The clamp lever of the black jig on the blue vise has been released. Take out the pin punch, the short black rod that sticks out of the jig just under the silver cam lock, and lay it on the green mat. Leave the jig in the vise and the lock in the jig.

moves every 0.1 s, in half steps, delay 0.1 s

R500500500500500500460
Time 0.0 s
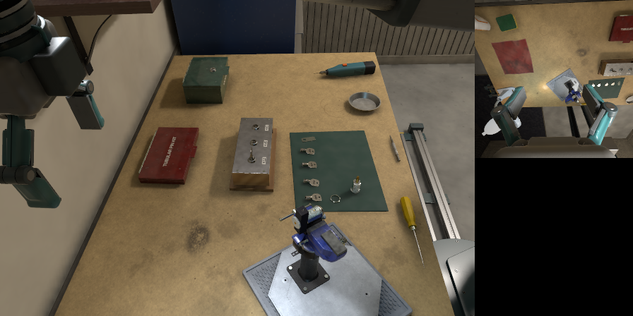C545 R451561314500600500511500599096e474511321

R508502503500498500460
R519508507500496500460
R543520516500492500500
R570532525500486500460
R593544536500480500460
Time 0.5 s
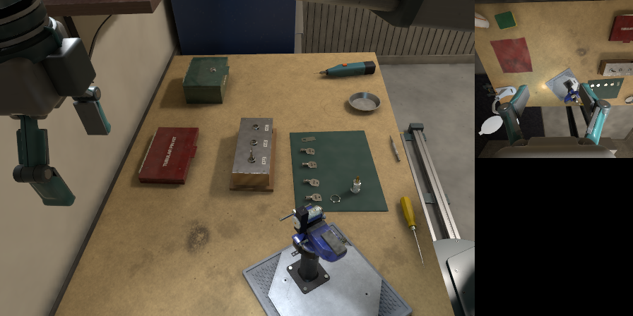C545 R454562315500600500509500600081e477512321

R610550542500478500463
R618554545500476500500
R622556546500474500500
R622556546500474500500
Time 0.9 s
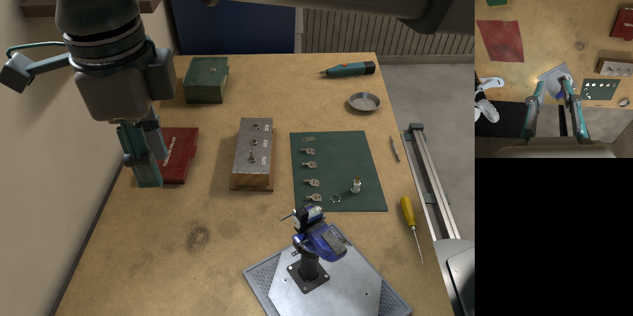C545 R471570321500600500497500600030e494520328

R622556546500474500500
R620558546501476498500
R618562545501476498500
R613570545501476498500
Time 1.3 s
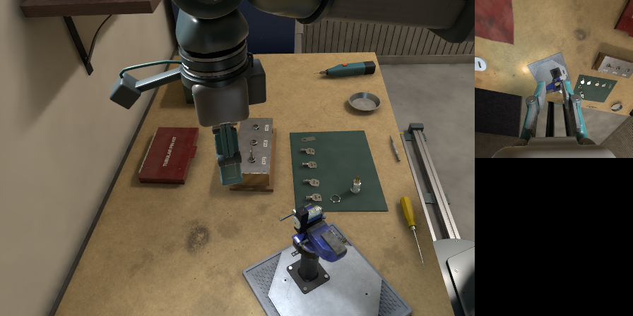C545 R491580328500600500482500598030e515529335

R608578543500474500500
R603588539500474500500
R595596537500474500500
R585600531500476500500
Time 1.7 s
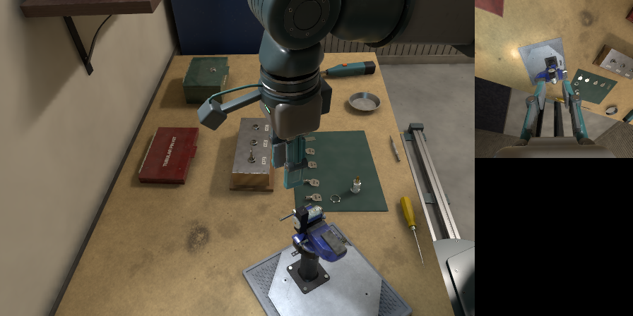C545 R510592335500600500468500595030e534541342

R573600528500478500500
R556586520500480500500
R539566514500486500500
R523540508500492500500
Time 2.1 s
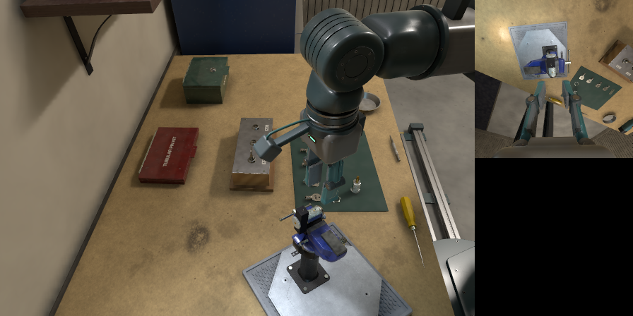C545 R523609340500600500455500590030e547555347

hold
hold
hold
R500502500
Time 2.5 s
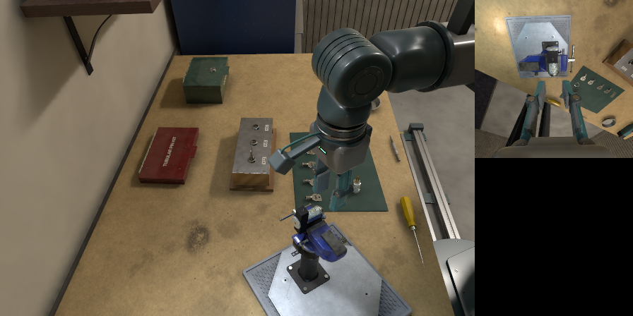C545 R526614341500600500452500588030e550559348

R502514501
R504528501
R506546502501502498500
R504556499
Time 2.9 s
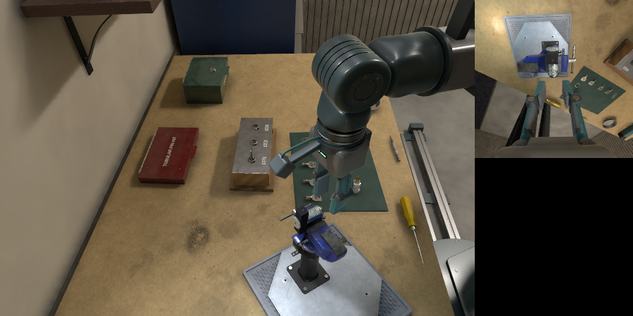C545 R526617341500600500452500588030e550561348

R503554499
R501544498
R500526500
hold
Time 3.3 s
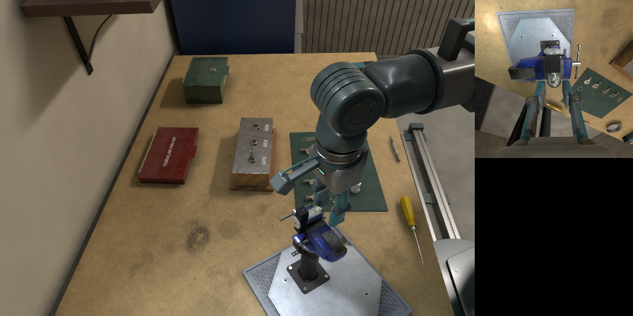C545 R527625341501600500453500588030e551568348

hold
hold
R500500500500500500470
hold
hold
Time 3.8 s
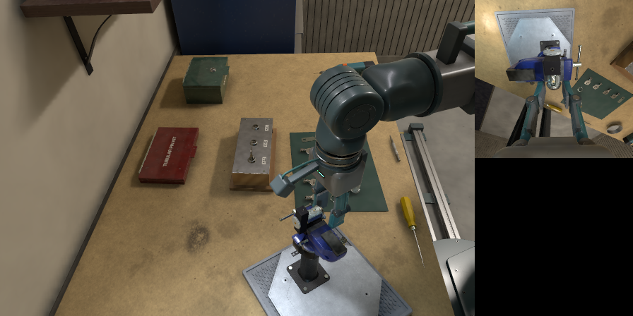C545 R527626341501600500453500588030e551569348

hold
hold
hold
hold
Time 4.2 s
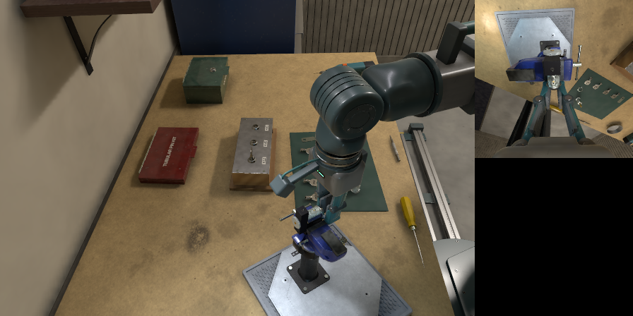C545 R527626341501600500453500588011e551569348

hold
R507500505
R516500508
R529500515
R539500521
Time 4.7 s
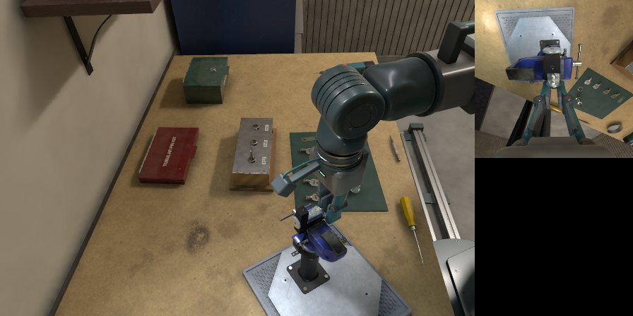C545 R528626342501600500453500588011e551569348

R548502526503500499500
R555502531504500495500
R559504543506500489500
R559508555507500486500
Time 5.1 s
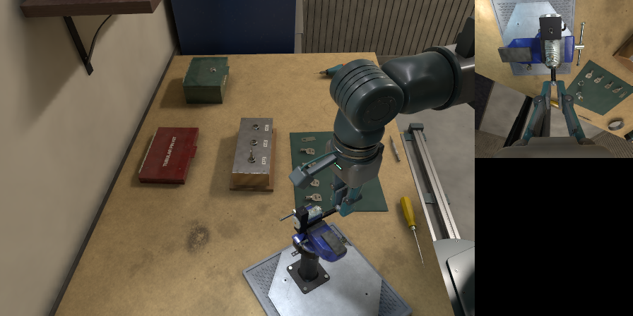C545 R535626346501600501453500588011e559570351

R538516582507500488500
R518526604
R500532623
R493534630
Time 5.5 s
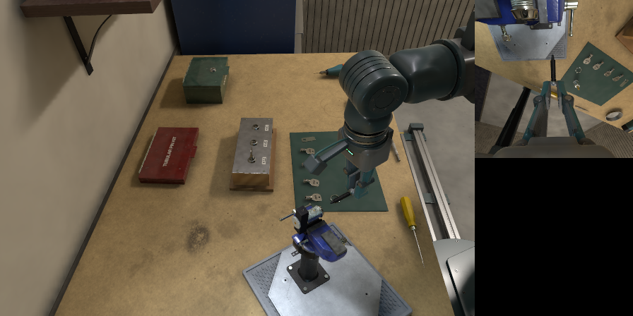C545 R542629358508600504453500588011e563572360

R495534630
R502534630
R510534631
R519536630
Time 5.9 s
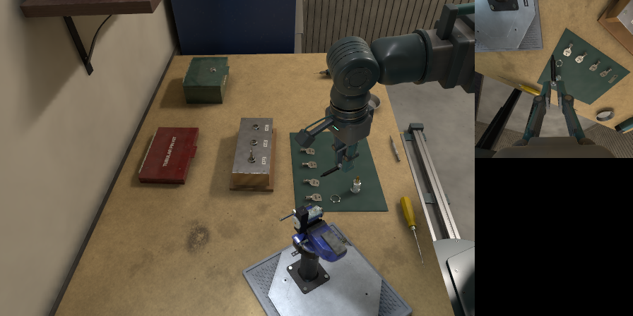C545 R542635379508600504453501588011e562576377

R528536627
R538536624
R545534623
R552534621
